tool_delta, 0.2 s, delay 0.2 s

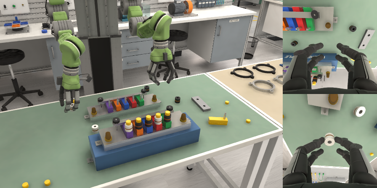R -308 579 854, -18 98 -12, 53 -1 -85, 22, tips 19 -19 146, 18 19 148, -18 27 147, -18 -27 146. L 91 514 966, 5 99 -13, 93 0 36, 34, tips 19 25 147, 18 -25 147, -18 -25 146, -18 25 147. Base. Camera 680, 0 52 85, 100 0 0

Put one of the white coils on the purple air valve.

R587521459499501494485t500505498i500493498m500500500r500500500 L500500500500500500499t500500500i500500500m500500500r500499500
